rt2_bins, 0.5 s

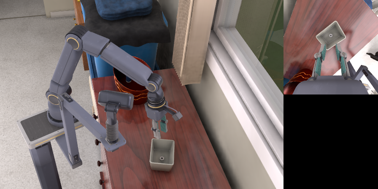R 361 -369 169, 7 -20 -98, -95 -32 0, 30. Camera -183 -1033 1203, 40 59 -70, 84 -54 3

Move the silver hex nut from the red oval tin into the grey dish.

1 128 128 128 128 128 128 174
